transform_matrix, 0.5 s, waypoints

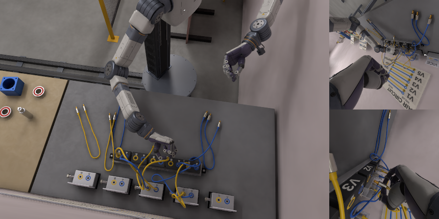R 526 -635 104, 75 -55 -38, 59 81 0, 2, tips 17 35 106, 20 57 107, 7 45 63, -10 43 56, -22 42 51. L 539 -250 332, 54 -84 3, 72 48 51, 0, tips 14 -46 122, 22 -51 126, 4 -49 125, -13 -51 122, -28 -53 109. Base. Camera 658 -797 1184, -26 29 -92, 76 65 -1
right matrix: -0.303 0.593 0.746 0.526 0.225 0.805 -0.548 -0.635 -0.926 0.002 -0.377 0.104; gripper: 0.002; thumb: 0.017 0.035 0.106; index: 0.020 0.057 0.107; middle: 0.007 0.045 0.063; ring: -0.010 0.043 0.056; little: -0.022 0.042 0.051
left matrix: 0.443 0.719 0.536 0.539 0.246 0.478 -0.843 -0.250 -0.862 0.505 0.035 0.332; gripper: 0.000; thumb: 0.014 -0.046 0.122; index: 0.022 -0.051 0.126; middle: 0.004 -0.049 0.125; ring: -0.013 -0.051 0.122; little: -0.028 -0.053 0.109
base: 0.000 0.000 0.000

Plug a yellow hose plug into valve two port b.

right matrix: -0.304 0.593 0.746 0.546 0.226 0.805 -0.548 -0.639 -0.925 0.001 -0.379 0.098; gripper: 0.000; thumb: 0.018 0.044 0.102; index: 0.020 0.047 0.101; middle: 0.007 0.044 0.063; little: -0.021 0.041 0.051
left matrix: 0.443 0.719 0.536 0.539 0.245 0.478 -0.844 -0.250 -0.863 0.505 0.035 0.332; gripper: 0.001; thumb: 0.019 -0.068 0.111; index: 0.019 -0.035 0.119; middle: 0.005 -0.044 0.122; ring: -0.013 -0.052 0.122; little: -0.027 -0.053 0.109
